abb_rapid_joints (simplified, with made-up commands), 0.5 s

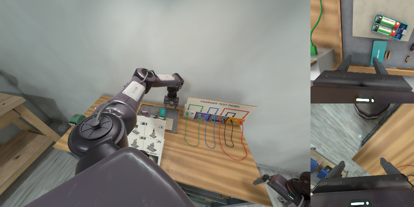R joints 26 -8 8 78 -41 -106 35, 564 -174 81, 0 0 -100, 0 100 0, 110. L joints 85 47 -116 46 -65 18 135, 555 500 71, 0 0 -100, -67 74 0, 66. Torso joints 839. Base. Head 55 43. Camera 106 70 705, 42 60 -68, 82 -57 0
T_ROB_R: MoveAbsJ [25.9,-7.6,8.3,77.5,-40.5,-106.1,35.1], v10, fine, tool0;
T_ROB_R: g_MoveTo 110.0;
T_ROB_L: MoveAbsJ [85.0,47.2,-116.2,45.6,-65.1,17.6,135.3], v10, fine, tool0;
T_ROB_L: g_MoveTo 66.0;
Set_torso [838.8];
Set_base [0.0,0.0,0.0];
Set_head [55.0,42.9];

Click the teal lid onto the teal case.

T_ROB_R: MoveAbsJ [26.1,-7.4,8.4,77.1,-40.5,-105.9,35.0], v10, fine, tool0;
T_ROB_L: MoveAbsJ [84.0,56.0,-114.9,51.5,-63.7,15.1,133.2], v150, fine, tool0;
Set_base [-0.1,0.1,0.0];
Set_head [54.9,42.9];
